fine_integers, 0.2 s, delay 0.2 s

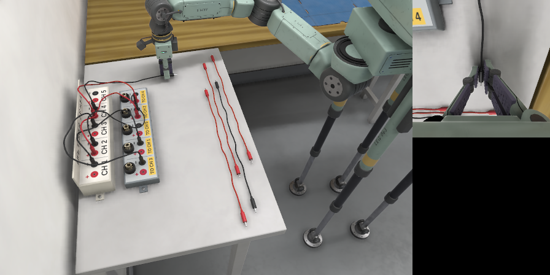R 768 -219 26, 1 0 -100, 3 -100 0, 10. Base. Camera 728 667 772, -7 -61 -79, -99 12 0
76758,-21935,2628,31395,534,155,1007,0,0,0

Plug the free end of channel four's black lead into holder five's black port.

78096,-19533,8193,31137,694,4302,806,-5,13,4
